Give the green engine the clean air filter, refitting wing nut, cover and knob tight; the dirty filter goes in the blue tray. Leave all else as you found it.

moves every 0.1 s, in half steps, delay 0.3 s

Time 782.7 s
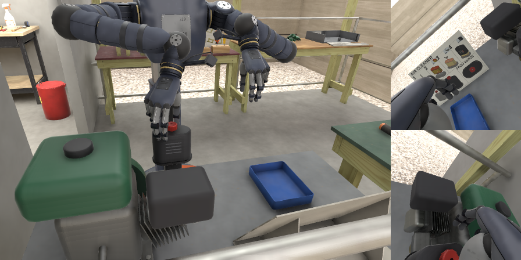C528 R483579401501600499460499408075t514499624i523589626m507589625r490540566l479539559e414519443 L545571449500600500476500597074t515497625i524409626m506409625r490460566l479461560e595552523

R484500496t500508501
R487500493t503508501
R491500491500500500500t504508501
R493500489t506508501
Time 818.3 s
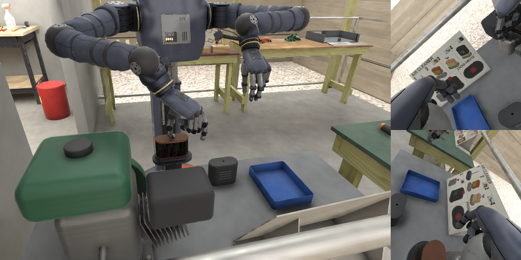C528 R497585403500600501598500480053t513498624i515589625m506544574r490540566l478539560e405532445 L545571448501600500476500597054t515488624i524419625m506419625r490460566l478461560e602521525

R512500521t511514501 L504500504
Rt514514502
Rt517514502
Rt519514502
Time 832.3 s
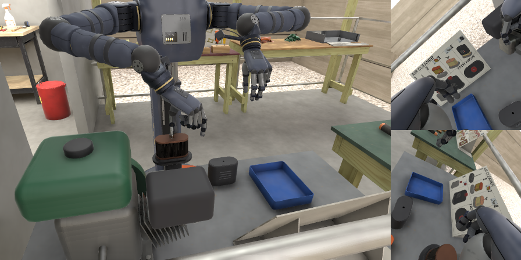C528 R496585409500600500598500481044t518507624i515589625m506544574r490540566l479539559e401528446 L546571449500600500476500597054t515488624i524419625m506419625r490460566l478461560e602521525

R491500485t498496499
R492500483
R498500482
R502498482
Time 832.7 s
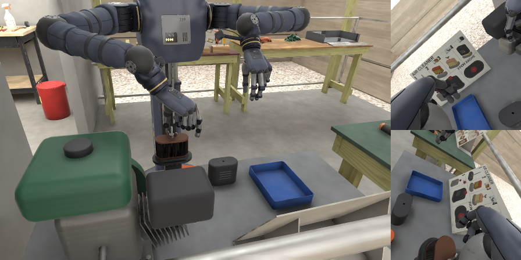C528 R493585407500600500598500480048t520503624i515589625m506544574r490540566l479539559e399527447 L546571449500600500476500597054t515488624i524419625m506419625r490460566l478461560e602521525

R506498483t497499500
R511500485t496501500
R515500489t496503500
R517500492
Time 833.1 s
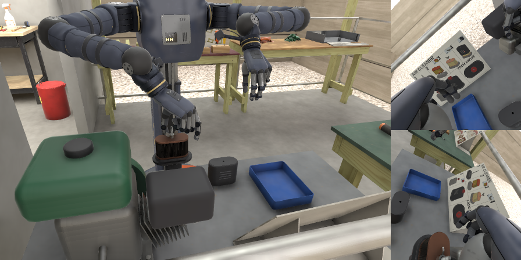C528 R493585403500600500598500480051t520500624i515589625m506544574r490540566l479539559e401528446 L546571449501600500476500597054t515488624i524419625m506419625r490460566l478461560e602521525

R520500498t495505500
R520498502t496506501
R521498506t497506501
R519498510t499507501
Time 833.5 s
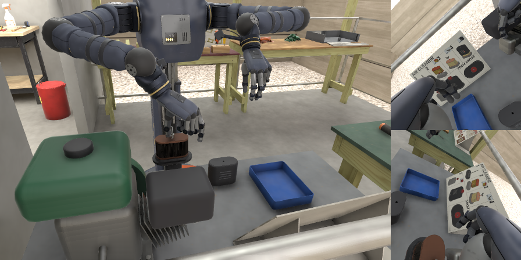C528 R496585402500600500598500480051t517500624i515589625m506544574r490540566l479539559e405528445 L546571449501600500476500597054t515488624i524419625m506419625r490460566l478461560e602521525

R516498517t501508501
R512498519
R508498519t504507500
R502498522t505505500
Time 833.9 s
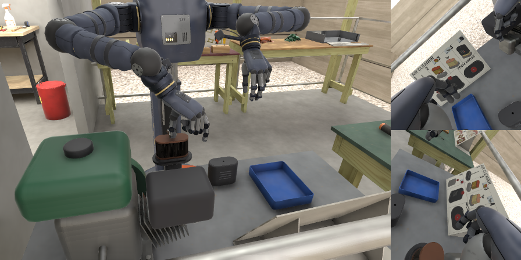C528 R499585403500600500598500481049t512503624i515589625m506544574r490540566l479539559e406528445 L546571449501600500476500597054t515488624i524419625m506419625r490460566l478461560e602521525

R496500522t505503500
R492500519t505500500
R487500515t505497500
R485500511t504496500
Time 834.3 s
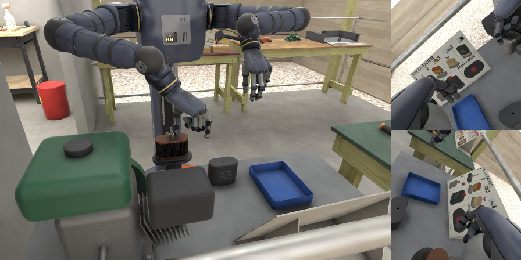C528 R500585406500600500598500481042t513510624i515589625m506544574r490540566l479539559e406528445 L546571449500600500476500597054t515488624i524419625m506419625r490460566l478461560e602521525

R482500506t503494500
R480500500e486492503
R482500496t501493500
R483500492t500493500
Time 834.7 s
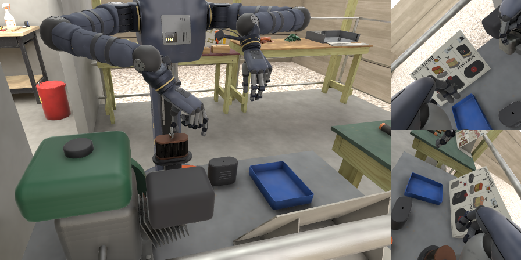C528 R497585409500600500598500481041t517510624i515589625m506544574r490540566l479539559e402527446 L546571449500600500476500597054t515488624i524419625m506419625r490460566l478461560e602521526

R485500487t499493499
R488500483t498493499
R492500483t498494499
R498500482
